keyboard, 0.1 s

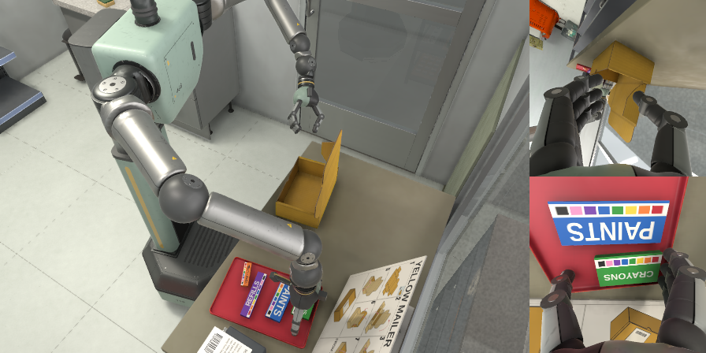R 79 1071 428, 3 100 5, 36 -6 93, 126, tips 0 -75 144, 23 72 146, 0 71 147, -23 71 146. L 122 964 1027, -3 52 -85, 98 17 7, 45, tips 0 32 145, 23 -30 146, 0 -30 146, -23 -30 147. Base. Camera 1934, -2 77 64, 100 3 0

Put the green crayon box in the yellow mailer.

R> s2 x8 thumb 0 2 0 index 0 -2 0 middle 0 -2 0 ring 0 -3 0 L> x1
